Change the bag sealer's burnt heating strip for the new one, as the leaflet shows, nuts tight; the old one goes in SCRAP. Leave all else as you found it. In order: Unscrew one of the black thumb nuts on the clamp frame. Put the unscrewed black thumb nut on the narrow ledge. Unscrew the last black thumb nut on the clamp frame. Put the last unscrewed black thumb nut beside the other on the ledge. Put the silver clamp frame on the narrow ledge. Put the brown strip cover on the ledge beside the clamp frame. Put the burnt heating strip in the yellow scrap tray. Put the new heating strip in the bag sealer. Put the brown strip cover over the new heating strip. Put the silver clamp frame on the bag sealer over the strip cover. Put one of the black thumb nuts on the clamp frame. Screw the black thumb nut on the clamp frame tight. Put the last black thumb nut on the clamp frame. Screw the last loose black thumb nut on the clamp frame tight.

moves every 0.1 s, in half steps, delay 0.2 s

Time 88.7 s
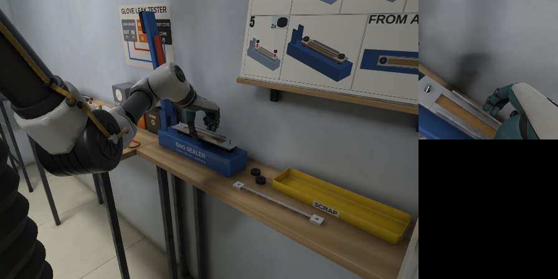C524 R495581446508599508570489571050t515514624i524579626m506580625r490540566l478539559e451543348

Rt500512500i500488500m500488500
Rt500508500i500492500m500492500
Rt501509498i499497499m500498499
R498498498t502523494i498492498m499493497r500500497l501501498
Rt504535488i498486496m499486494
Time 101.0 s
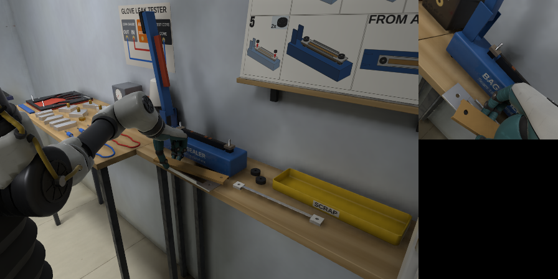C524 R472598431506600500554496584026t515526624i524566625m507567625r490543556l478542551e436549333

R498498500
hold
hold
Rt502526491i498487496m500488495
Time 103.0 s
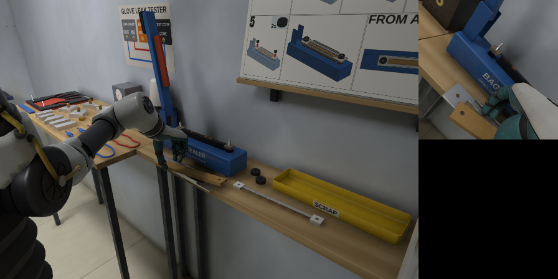C524 R472597431506600500555496584038t515520624i524574625m506574625r490540565l478540558e436549332

R498474500
hold
hold
hold
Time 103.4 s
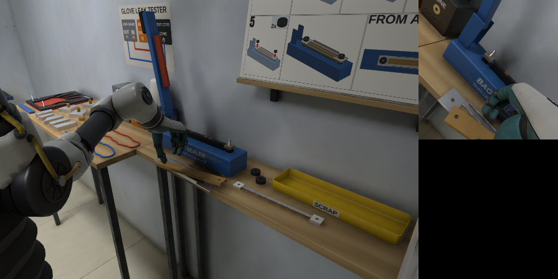C524 R471592431506600500554496584038t515520624i524574625m506574625r490540566l479540559e436549333

R501472518512500492500t500505500i499498500m500498500
R503450538524504485500t501518497i499492499m500492498r500500498l500500499
R504444558526508487500t500507499i499497500m500496499r500500499l500499500
R506450572522512493500t499496501i500501501m500501501r500500501
R511454582516516499500l500500501
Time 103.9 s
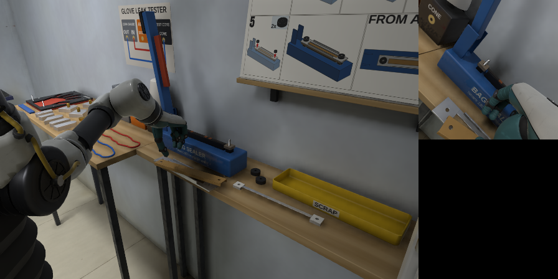C524 R472587435511599508555487583029t516527624i523570625m506571625r490540566l479539559e435549333

R513462584508518504500m500502501r500500501
R513468582498516510500
R512476574491512516500
R512488560485508521500
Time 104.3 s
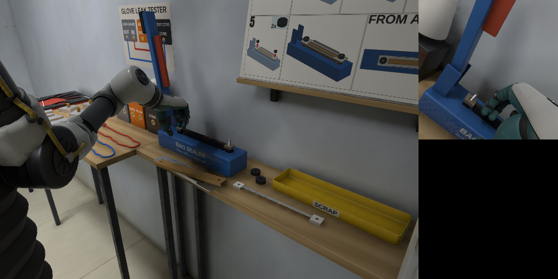C524 R475578452514597518563477574033t515523625i523571626m506571626r490540566l478539559e435545347

R507498544483504521500
R503500524488502514500
hold
hold
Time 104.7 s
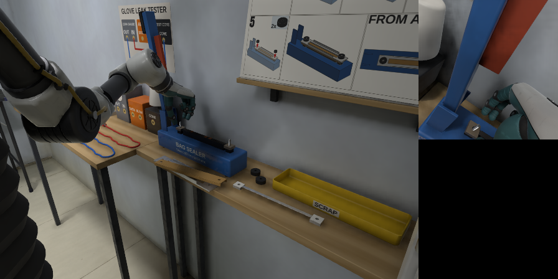C524 R477576465500600506570495571033t514523625i523571626m506571626r490540566l478539560e440534367

hold
hold
R498512498
R498526498
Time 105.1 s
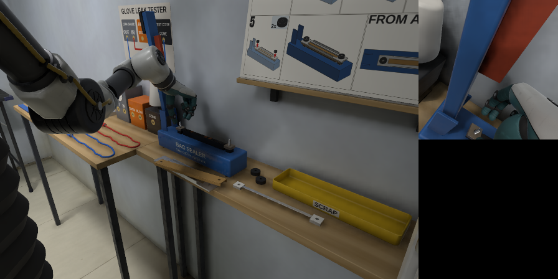C524 R477576465499600506570497571033t514523625i523571626m506571626r490540566l478539560e440534367

R500532498
R500528498502498500500
R498520498
R498512498
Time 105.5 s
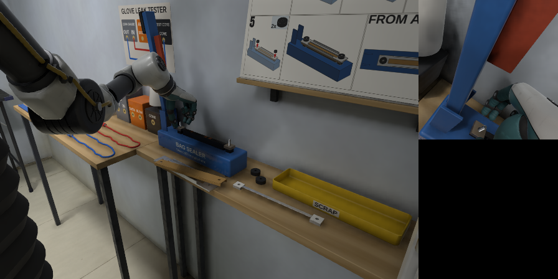C524 R477582465499600506570497571033t514523625i523571626m506571626r490540566l478539560e440534367

hold
R498498498
hold
hold
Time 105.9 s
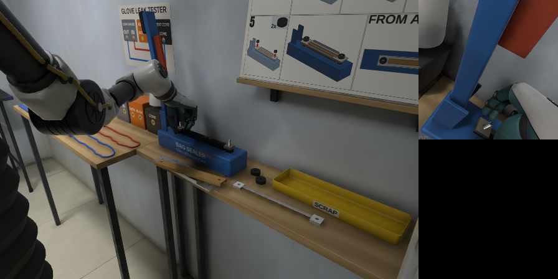C524 R477584465499600507570496572033t514523625i523571626m506571626r490540566l478539560e440534367

hold
Rt501508500i500492500m500493500
Rt501513500i500486500m500487500
Rt500507499i500490499m500488499
Rt500500499i500493499m500494499
Rt501511497i499494498m500497498
